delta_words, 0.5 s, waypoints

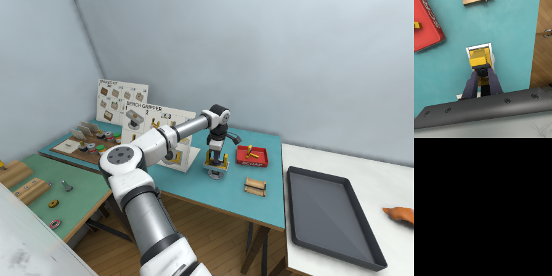R 45 519 528, 0 100 0, -28 0 -96, 23. Base. Camera 1479, 0 61 79, 100 0 0

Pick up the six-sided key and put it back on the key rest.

R right 48 up 82 near 12 tipaway 6 cw 4 tipright 12 close 3 B500500500
